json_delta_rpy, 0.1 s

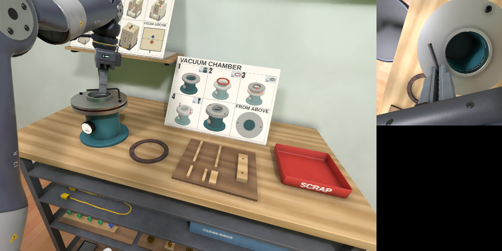R 528 -4 196, -8 14 -99, 90 44 -1, 4. Base. Camera -45 -267 405, 88 -2 -48, 2 -100 8

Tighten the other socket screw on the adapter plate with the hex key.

{"arm": {"position": {"x": 0.1, "y": 0.0, "z": -3.0}, "rotation": {"roll": -0.5, "pitch": 0.1, "yaw": 0.1}, "grip": 0.00}}
